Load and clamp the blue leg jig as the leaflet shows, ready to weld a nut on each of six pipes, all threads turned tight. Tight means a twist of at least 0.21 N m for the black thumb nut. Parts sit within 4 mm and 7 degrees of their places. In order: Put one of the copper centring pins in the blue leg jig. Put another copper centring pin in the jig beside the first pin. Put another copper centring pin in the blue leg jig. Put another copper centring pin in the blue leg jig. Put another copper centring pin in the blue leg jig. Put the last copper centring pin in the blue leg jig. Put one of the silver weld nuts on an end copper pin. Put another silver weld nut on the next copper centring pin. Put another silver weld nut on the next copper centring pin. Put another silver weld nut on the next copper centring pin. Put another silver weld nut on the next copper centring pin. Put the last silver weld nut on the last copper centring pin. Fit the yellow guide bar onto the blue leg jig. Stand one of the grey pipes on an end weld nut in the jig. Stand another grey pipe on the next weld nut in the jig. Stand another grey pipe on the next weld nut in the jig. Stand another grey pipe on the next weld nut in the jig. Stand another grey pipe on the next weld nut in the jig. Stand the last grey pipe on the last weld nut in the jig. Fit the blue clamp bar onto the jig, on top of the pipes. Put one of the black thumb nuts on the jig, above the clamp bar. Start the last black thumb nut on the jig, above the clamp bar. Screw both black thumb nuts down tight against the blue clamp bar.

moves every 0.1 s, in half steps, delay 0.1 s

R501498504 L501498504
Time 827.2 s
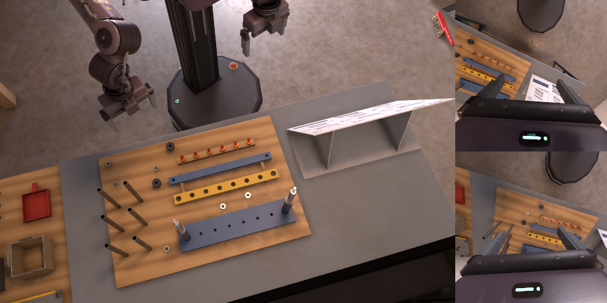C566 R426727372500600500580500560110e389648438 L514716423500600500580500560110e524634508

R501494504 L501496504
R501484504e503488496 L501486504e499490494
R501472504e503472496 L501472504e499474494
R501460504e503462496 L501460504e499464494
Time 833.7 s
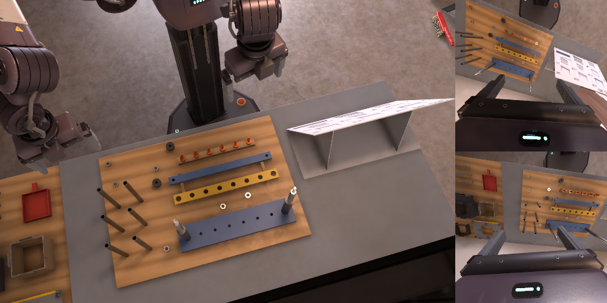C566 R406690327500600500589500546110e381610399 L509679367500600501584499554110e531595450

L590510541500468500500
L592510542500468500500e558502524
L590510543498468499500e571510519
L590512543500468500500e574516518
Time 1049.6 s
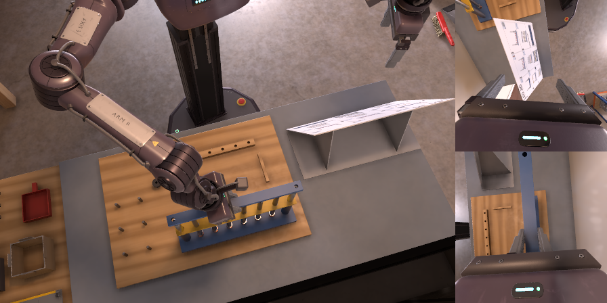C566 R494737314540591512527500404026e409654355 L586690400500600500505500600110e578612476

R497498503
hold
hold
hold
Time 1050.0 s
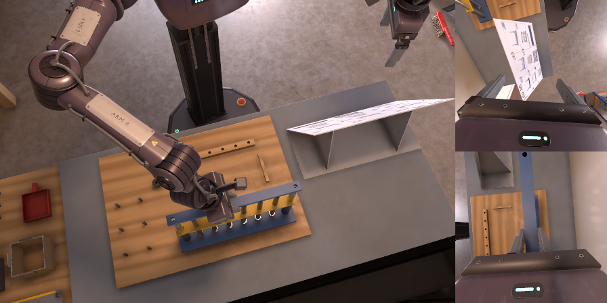C566 R494737315541591511527500404026e409654355 L585689400500600500505500600110e578612476

hold
hold
hold
R498496506
hold
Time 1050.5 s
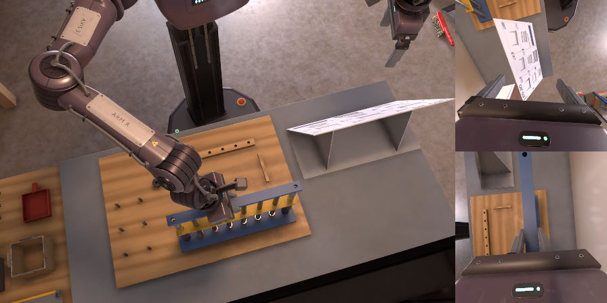C566 R494737315541591511527500404026e409654355 L585689400500600500505500600110e578612476

hold
hold
hold
R499500502
R499504502
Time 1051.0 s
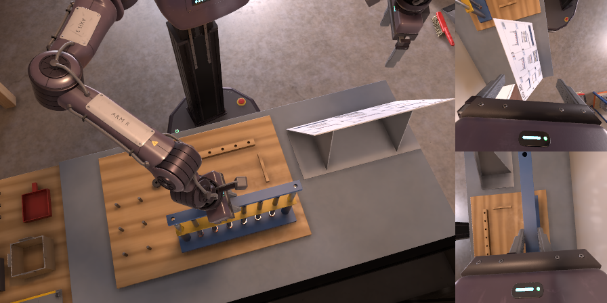C566 R494737315541591511527500404026e409654355 L586689400500600500505500600110e578612476

R499508502
R499508502
R499506504
R497506503
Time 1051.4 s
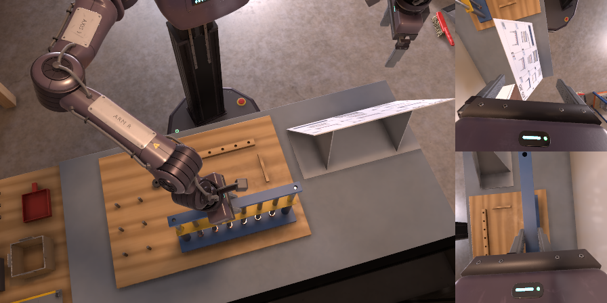C566 R495739315541591511527500404026e410655355 L586689400500600500505500600110e578612476

R497508503
R497508503
R499506504
R499506502
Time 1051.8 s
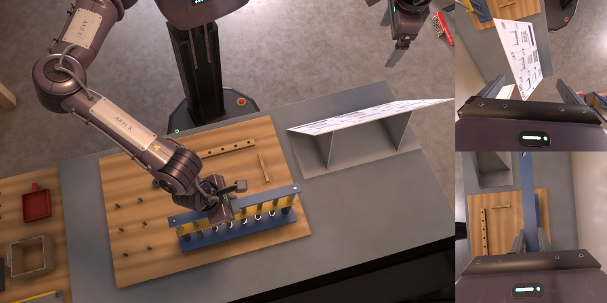C566 R494741315541591511527500404026e410656354 L585689400500600500505500600110e578612476

R499506502
R499508504
R497508503
R497506503
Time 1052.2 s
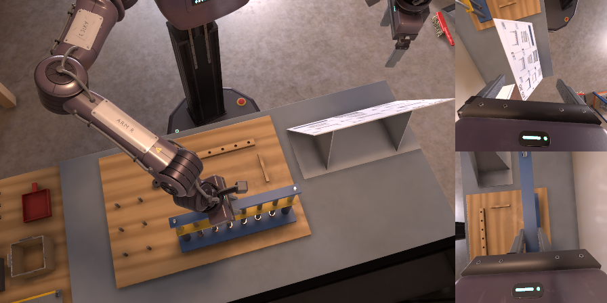C566 R494744315541591511527500404026e410657354 L586689400500600500505500600110e578612476

R498504501
R499504502
R499504502
hold
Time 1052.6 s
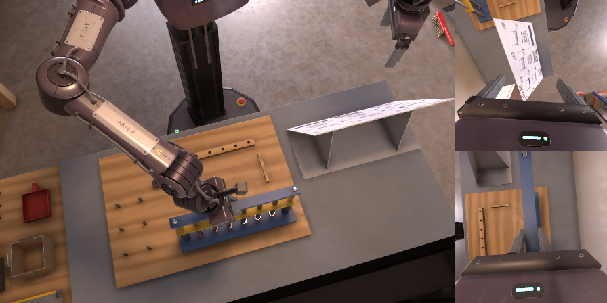C566 R494746315541591511527500404026e411658354 L585689400500600500505500600110e578612476

hold
hold
R499498504500502500511
hold
hold
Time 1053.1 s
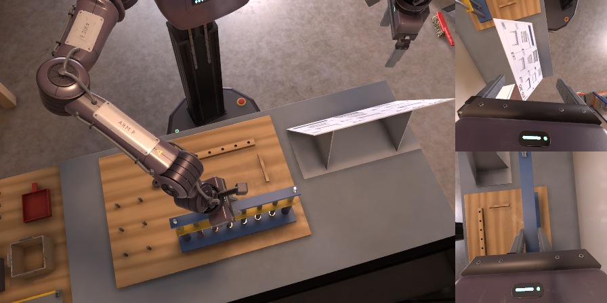C566 R495746315541591511526500403026e411658354 L585689400500600500505500600110e578612476

hold
hold
hold
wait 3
R497482503
